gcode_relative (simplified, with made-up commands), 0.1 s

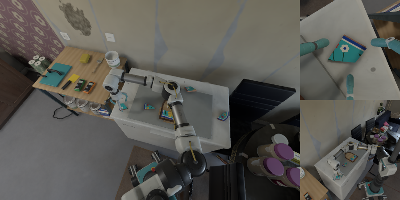R 621 -37 40, 0 0 -100, 98 -18 0, 90, tips 0 -51 200, 45 26 200, -44 26 199. Base. Camera 129 -36 930, 42 -22 -88, -47 -88 0

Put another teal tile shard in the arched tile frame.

G91 G1 X0.1 Y0.2 Z-1.5 A0.0 B0.1 C-0.2 S88.7
M100 (thumb) 0.0 2.1 0.0
M100 (index) -1.7 -1.1 0.0
M100 (middle) 2.2 -1.6 0.0
